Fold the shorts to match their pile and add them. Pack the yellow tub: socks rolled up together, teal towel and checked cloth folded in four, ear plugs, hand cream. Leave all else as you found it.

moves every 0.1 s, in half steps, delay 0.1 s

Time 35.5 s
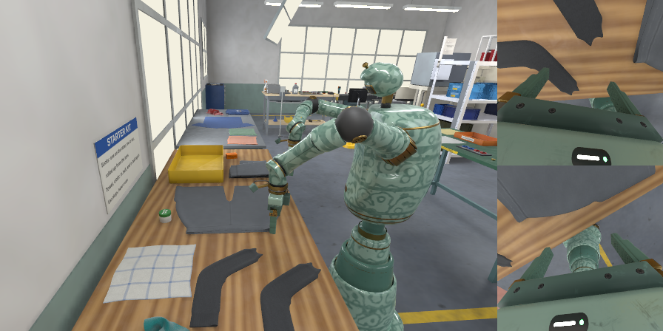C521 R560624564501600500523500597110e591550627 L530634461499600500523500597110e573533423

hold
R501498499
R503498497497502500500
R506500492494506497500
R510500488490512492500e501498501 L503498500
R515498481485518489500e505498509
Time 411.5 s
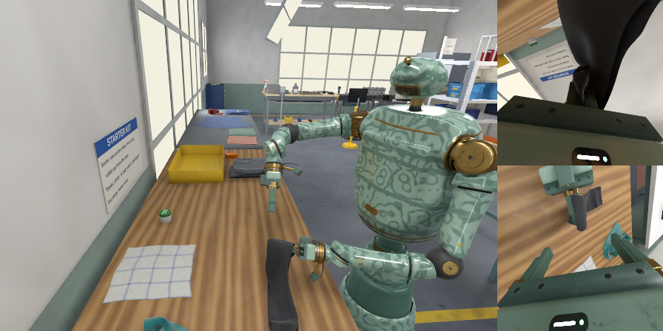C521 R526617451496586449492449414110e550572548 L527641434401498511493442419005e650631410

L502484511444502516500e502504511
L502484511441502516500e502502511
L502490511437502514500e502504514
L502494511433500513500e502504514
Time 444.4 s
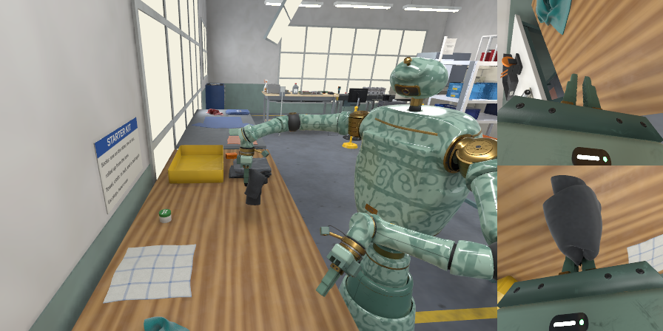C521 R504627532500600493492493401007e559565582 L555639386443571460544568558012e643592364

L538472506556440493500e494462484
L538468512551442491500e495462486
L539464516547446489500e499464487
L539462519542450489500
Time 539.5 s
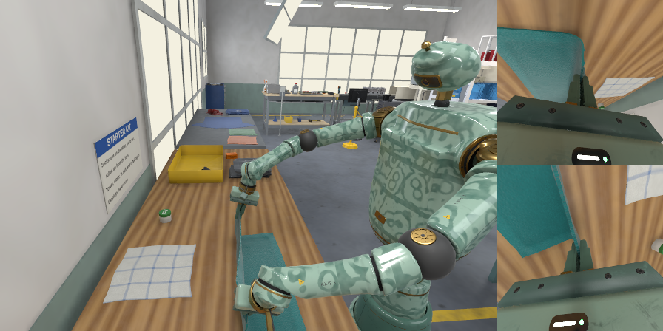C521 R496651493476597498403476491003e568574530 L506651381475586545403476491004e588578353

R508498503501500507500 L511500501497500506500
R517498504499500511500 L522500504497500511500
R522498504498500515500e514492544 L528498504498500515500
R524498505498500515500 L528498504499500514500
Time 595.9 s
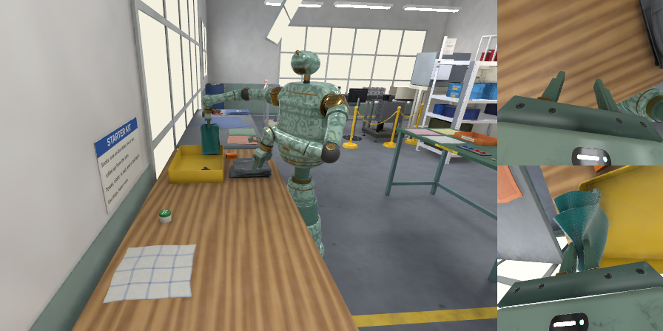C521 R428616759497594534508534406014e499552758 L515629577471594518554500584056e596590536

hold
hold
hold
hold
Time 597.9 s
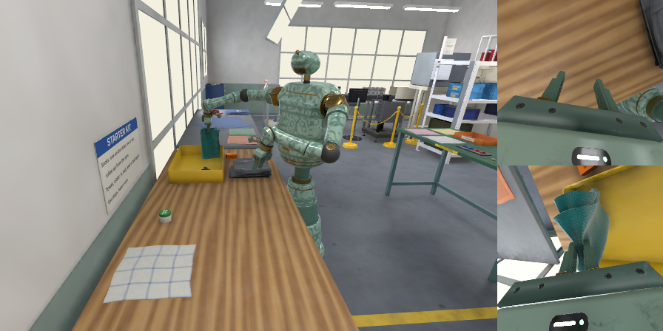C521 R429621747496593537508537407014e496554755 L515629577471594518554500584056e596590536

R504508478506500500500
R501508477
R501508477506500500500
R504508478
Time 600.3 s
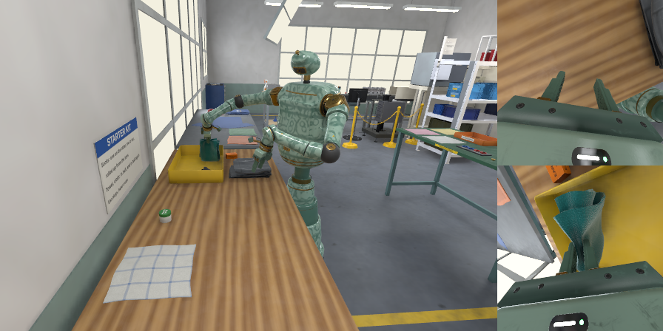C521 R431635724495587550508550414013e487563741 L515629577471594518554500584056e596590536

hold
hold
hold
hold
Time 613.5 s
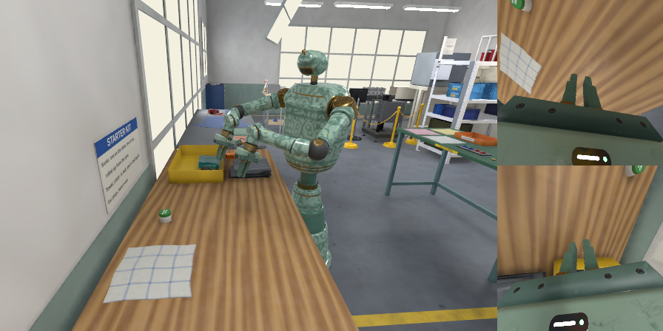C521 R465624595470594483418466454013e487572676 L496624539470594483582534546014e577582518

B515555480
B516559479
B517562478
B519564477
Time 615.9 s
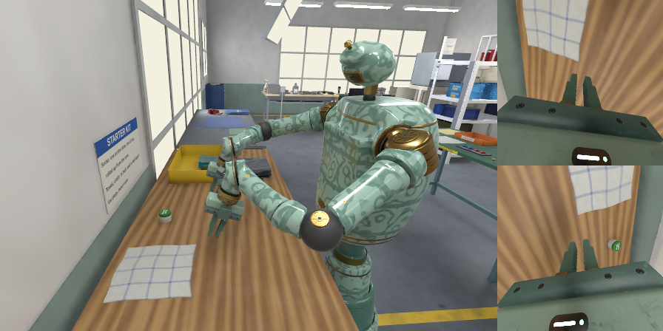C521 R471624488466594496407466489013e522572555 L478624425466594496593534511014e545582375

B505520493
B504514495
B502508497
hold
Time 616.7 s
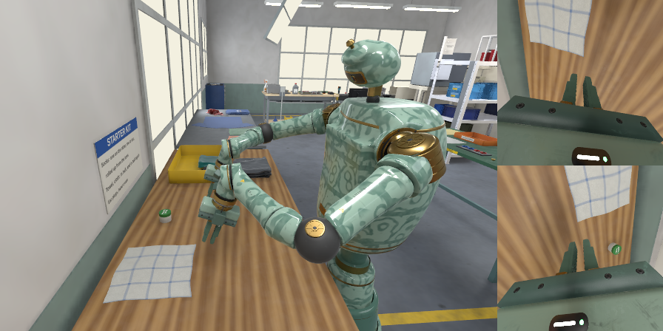C521 R470624482466594497407466491013e523572547 L475624418466594497594534508014e541582366

R500506500e500508500 L500506500e497502497
R501522501e497526500 L501522501e495512494
R501538501e496542501 L501538499e492524491
R500542500e494546503 L499540499e491530490
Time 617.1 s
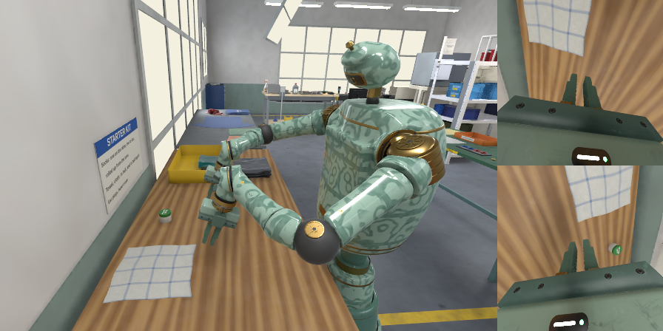C521 R470626482466594497407466491013e523574547 L475626418466594497594534508014e541583366

R500534500e494540503 L500534500e489526491
R501516499e496524501 L503518500e493510493
L503502500e496498496
hold
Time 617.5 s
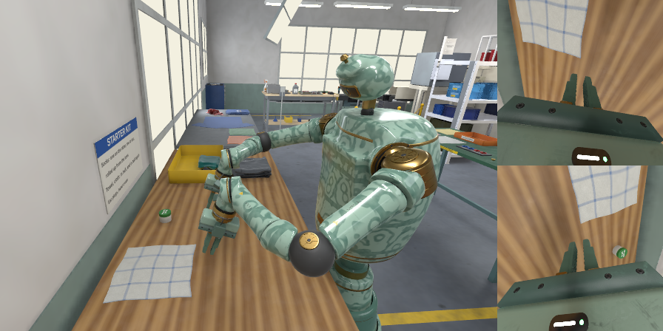C521 R470634482466594497406466491013e522582548 L475634418466594497594534508014e539588364

hold
hold
R489516497 L489516502
R476530492500500503500 L476530506500500503500
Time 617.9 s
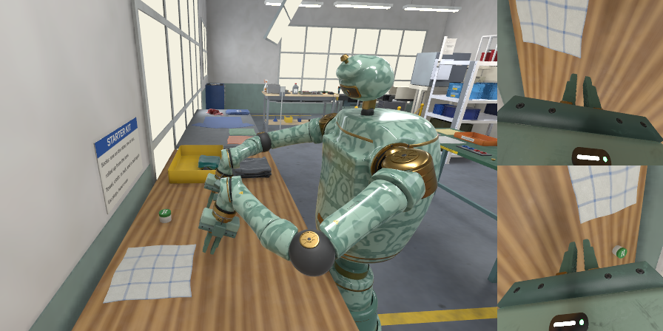C521 R470633482466594497407466491013e522582548 L475633418466594497594534508014e539587364

R469538490500500506500 L469538507500500506500
R469538490 L467540506
R469542490498500504500 L469542507500500506500
R468544491500500506500 L467544506500500506500
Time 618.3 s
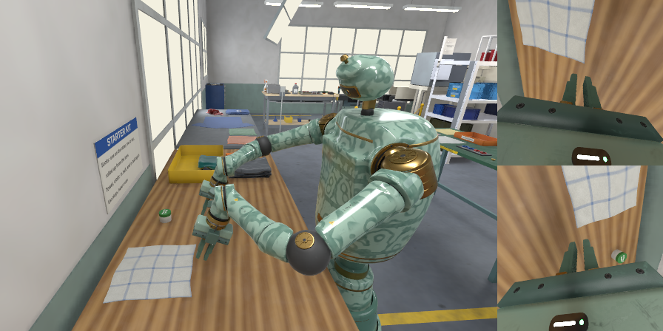C521 R464641480464593497407464491013e521586543 L469641419464593497593536509014e538591368

R468546491500500506500 L467548506500502506500
R471550492500500506500 L469550504500500506500
R471552494498500507500 L470550503500500506500
R472552496498500507500 L470550503500500506500
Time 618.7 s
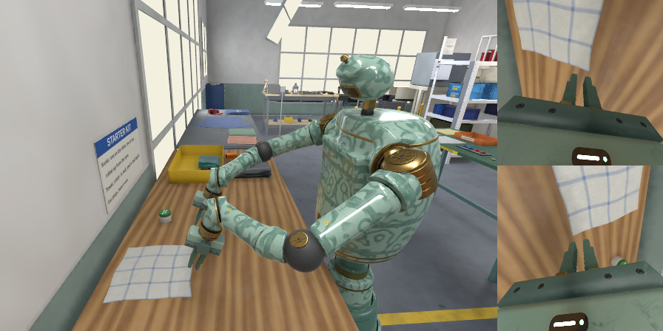C521 R457651478461592497408461491013e522591537 L462652420461592496592539508014e537595375

R475550496 L473550500500500506500
R476550498500500503500 L476550498500500506500
R479550498 L479548498
R482548498 L482546501
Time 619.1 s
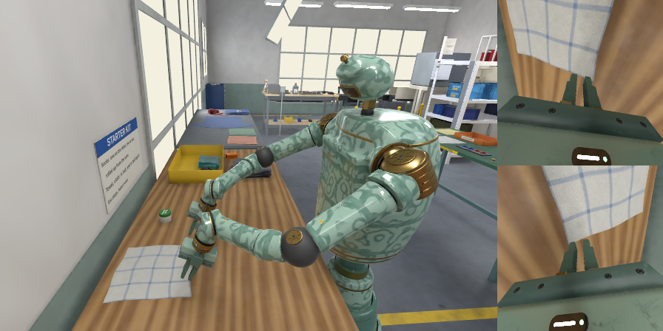C521 R451663477459591496409459492013e522595530 L456663420459591496591541508014e537598382

R483546499 L483544499
R486540499 L485540498
R493524498 L492524500
hold
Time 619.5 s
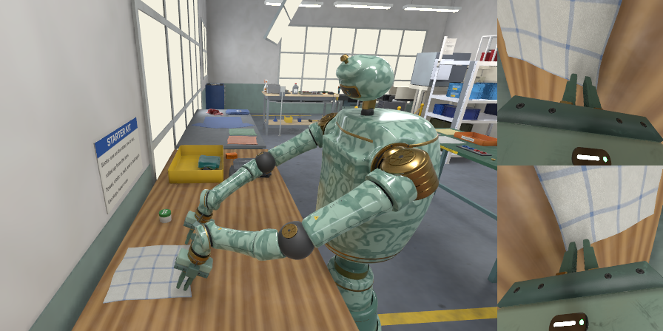C521 R447673477459591496409458492013e523598521 L452673420459591496591542508014e536599391

L500498500
hold
hold
hold
hold
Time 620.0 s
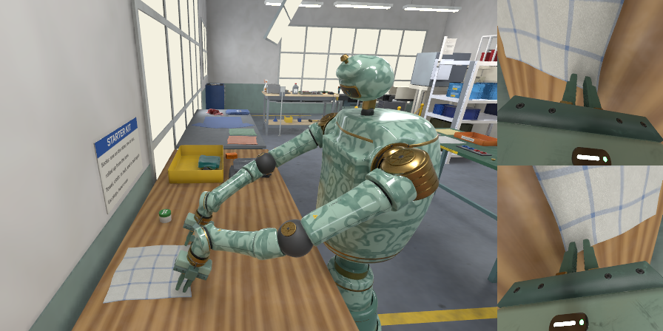C521 R447674476458591496410458492013e523598520 L452674420458591496590542508014e536600392

R501500501 L500500500
R499504501 L500504500
R499506501 L500506500
R501504499 L500506500
R501502499
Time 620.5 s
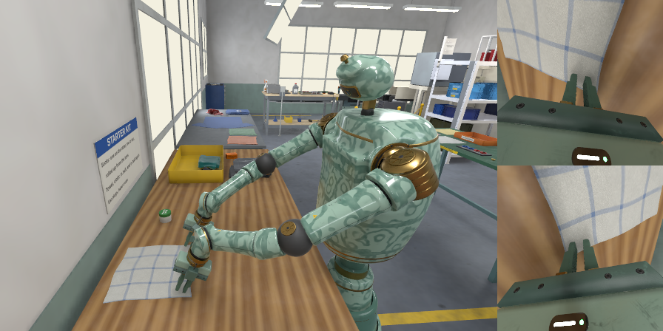C521 R447675477458591496410458492013e524598519 L452675420458591496590542508013e536600393

R499502499
R497502500 L500502500
R499502499
R500502500
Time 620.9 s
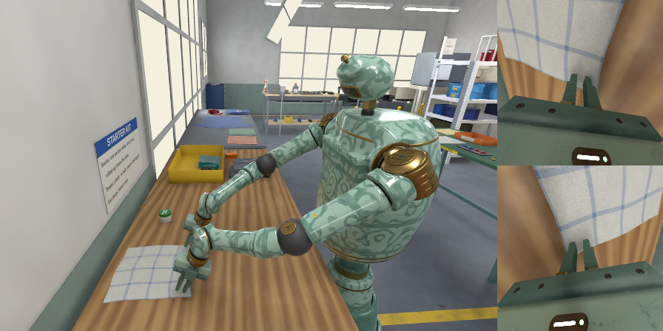C521 R447675477458591496410458492013e524598519 L452675420458591496590542508013e536600393

hold
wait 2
R501502501 L503502500
R504502502 L506502500
R510502502 L511504501
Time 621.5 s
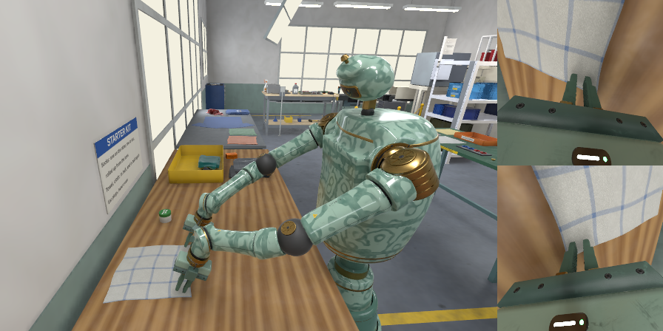C521 R447675476458591496410458492013e524598518 L452675420458591496590542508013e536600393

R515504502 L517504501
R521506502 L523506501
R527508503 L527510503
R530510503 L531512501
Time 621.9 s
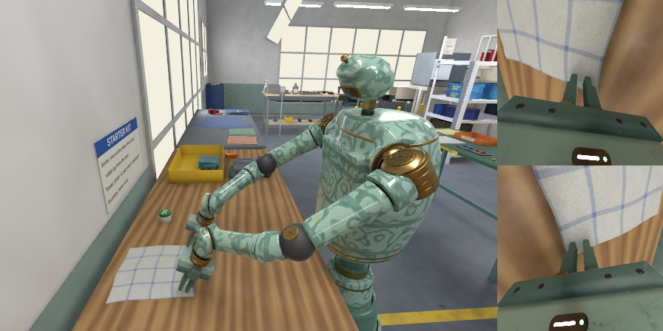C521 R449675477458591496410458492012e524599522 L454675421458591496590542508013e537601389

R531512504 L534514502
R534514504 L535516500
R537516504 L540518502
R537518504 L540520502
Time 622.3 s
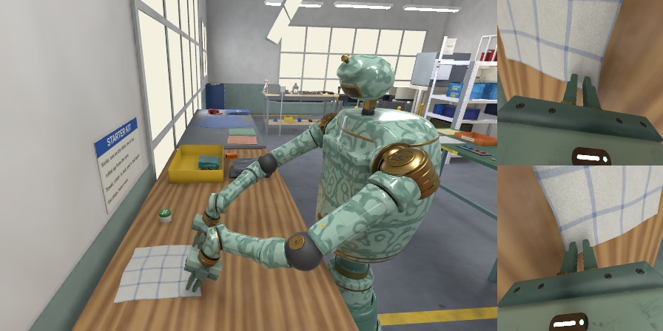C521 R455676477457590496410457492012e526601528 L460675421457590496590543508012e540604384

R539520505 L540522502
R538520506 L540522502
R538522506 L541524500
R538524506 L541526500
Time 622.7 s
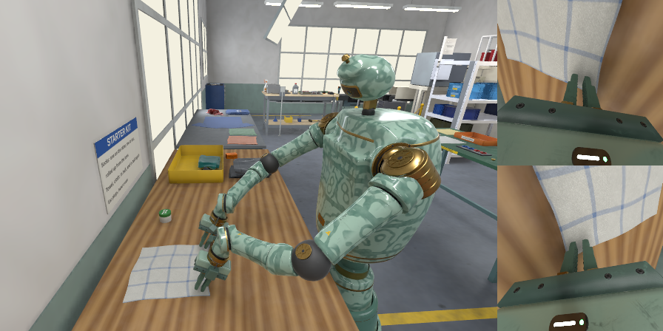C521 R462676478457590496410456492011e528603534 L467675422456590496589544508011e544606379

R539524505 L540526502
R537524504 L538526500
R534524504 L535526500
R531524504 L533526500
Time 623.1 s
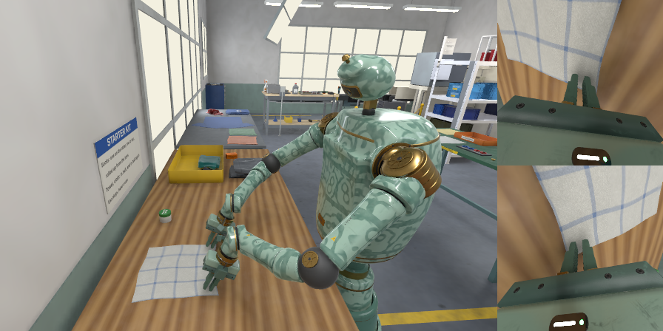C521 R469676478456590496411456492011e530605538 L474675422456590496589544508011e547608375

R529524506 L533524500
R527522505 L528524498
R521522505 L521522500
R514520503 L516522499500500494500
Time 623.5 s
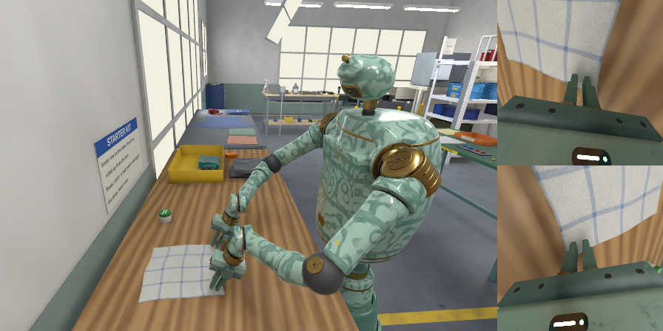C521 R473676479456590496411456492011e532606541 L479675423456590496589544508011e549609372

hold
hold
hold
R507506502500500497503 L509508498499500496504
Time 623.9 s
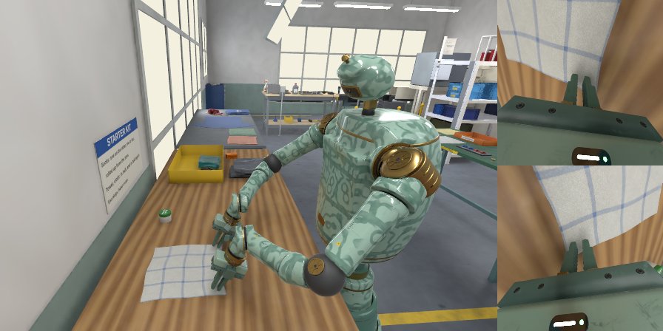C521 R474676479457590496410456492011e532606541 L479675423456590496589544509011e550609372

R507494502500500494507 L507496499500500494507
R504490502500500492500 L504492499500500492500
R503488500501500489505 L504490499501502489506
R504492502501500483500 L506492500499500482500
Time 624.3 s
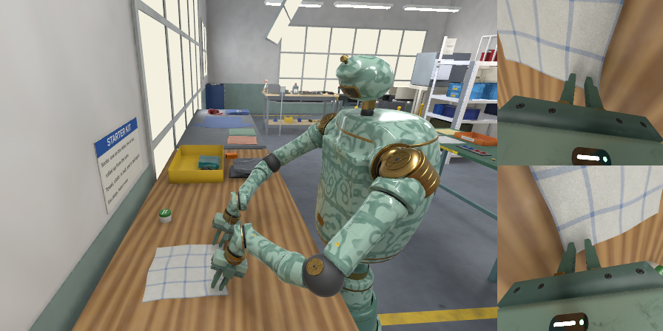C521 R475674479461592496409460491023e532605542 L481673423460592497591540508024e549609371

R507496502502500476506 L507498499501500475505
R508500503503502473500 L510502499503500473500
R507498502503502473505 L510500499503500473505
R510498502501500475500 L511500498501500475500
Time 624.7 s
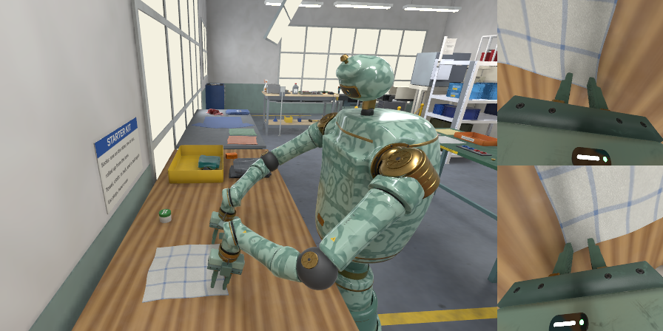C521 R476673480477597498403477492034e529603539 L482673423477597498597523509034e546606373

R508498503501498475504 L510498499500500476505
R507500505502500476500 L510500499501500477500
R506500503501500480500 L509500498502500479500
R504500502501500489500
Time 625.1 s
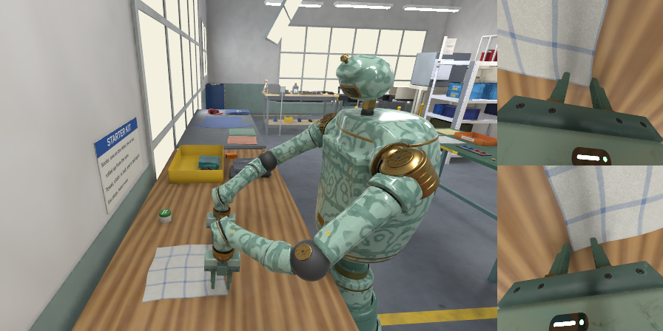C521 R478673480495600499400495491038e527601535 L484673422495600499600505509039e543604378

L503498500499500496500
hold
L503500500500500500500
hold
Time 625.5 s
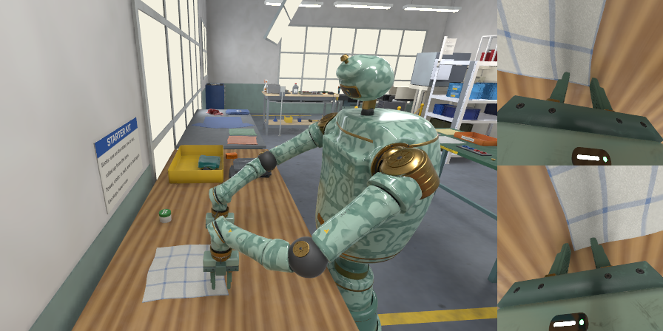C521 R478673480498600499400498491038e526600533 L485673422499600499600501509039e541603379

hold
R501504501501500501500 L500504500
R500510500 L499508501500500503500
R501512499501500501500 L499510501501500504500
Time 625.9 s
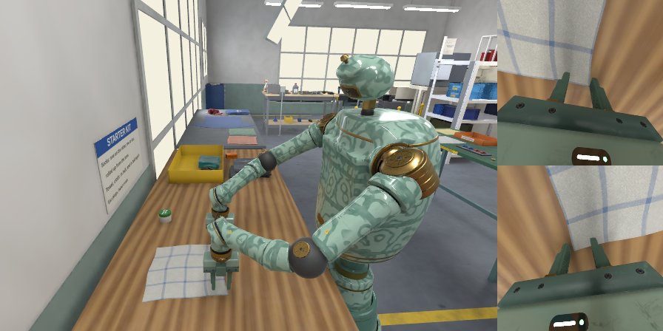C521 R478674480498600500400498491038e526600533 L485673422499600499600501509039e542604379

R501510499500500503500 L500510500
hold
hold
hold
L503500500
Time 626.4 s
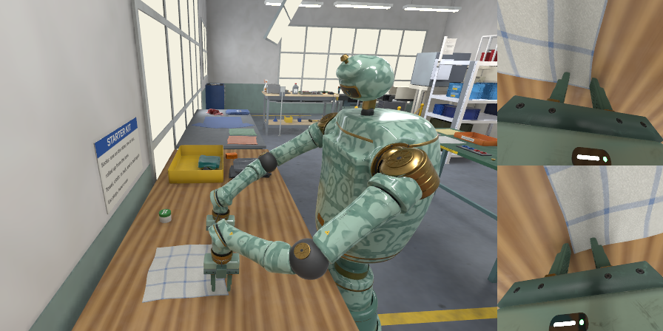C521 R478676480497600500400497491038e527601533 L485675422497600500600503509039e542604379

R503502500 L508502500
R504506502 L511508501
R503512500 L506514500
R503512500 L500514500
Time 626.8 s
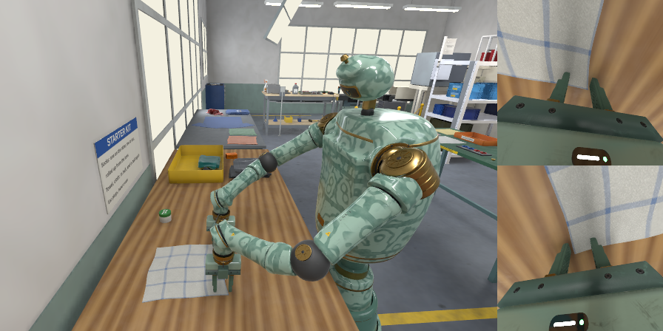C521 R479677480496600500400497491038e527602533 L486676422497600500600503509039e543605379

R501510499 L500512500
L500510500
L500508500
L500506500
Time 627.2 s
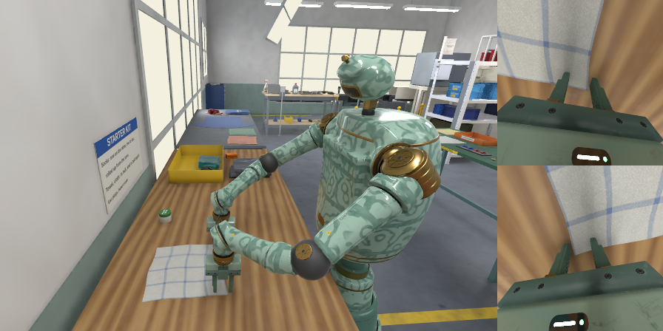C521 R479677480497600500400497491038e527602532 L486676422497600500600503509039e543605379

R500506500
R500504500 L500504500
hold
hold
L500506500
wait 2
R500504500500500500496 L500506500499498501495
R499506499 L499504501
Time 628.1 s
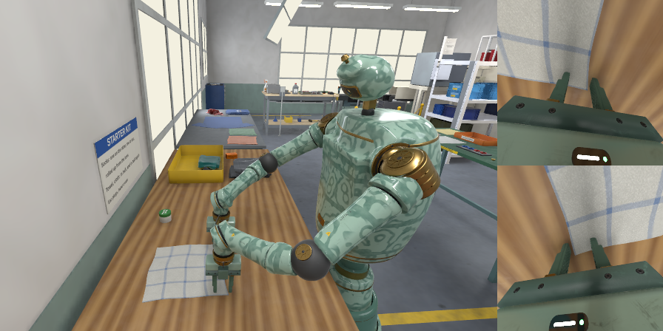C521 R479677480497600500400497491038e527602532 L486676422497600500600503508039e543605379

R496504498500500503495 L497504500501500501496
R496504498 L496506501501500501500
R494504500500500503495 L496504498500500503495
L494504500
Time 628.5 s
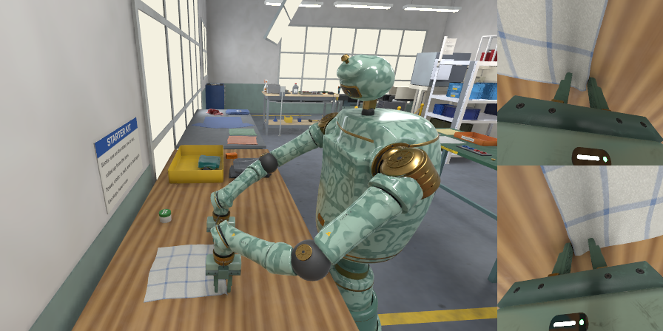C521 R479677480496600500400496491030e527602532 L486676422496600500600504509031e543605379

R494504500499500501495 L496506498499500501495
R493504498 L494506500
R494504500500500503495 L496504498501500501496
R494504500 L493504498
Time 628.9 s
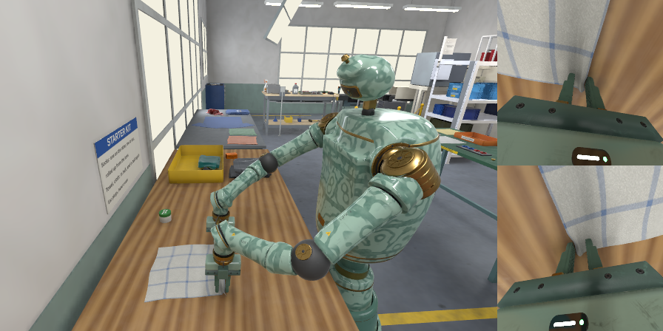C521 R478677480496600500400496491022e527602532 L485676422495600499600505509022e543605379

R494506500500500503496 L496506498499500501495
R494504500 L496506498499500501500
R497504500499500501495 L497504500500500500497
R494504500 L496504498501500501500
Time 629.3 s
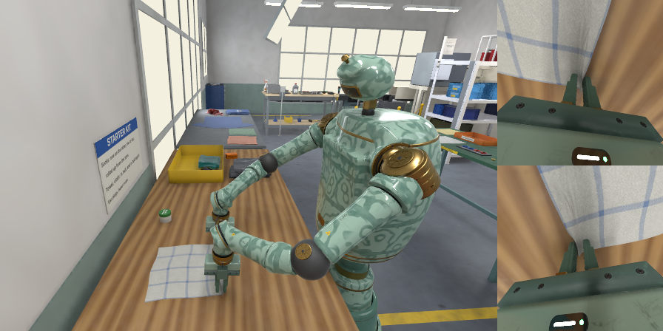C521 R477677480494600500401494491013e527602532 L484676422494600499599506509013e543605379

R497504500500500500497 L497506500501500501497
hold
L500504500499500501500
R500504500500500503500
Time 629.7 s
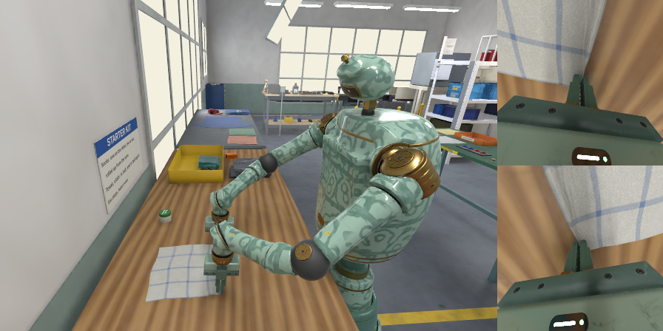C521 R477677480494600500401494491003e527602531 L484676422493600500599507509004e543605379

hold
R500506500 L501506499
hold
R500504500
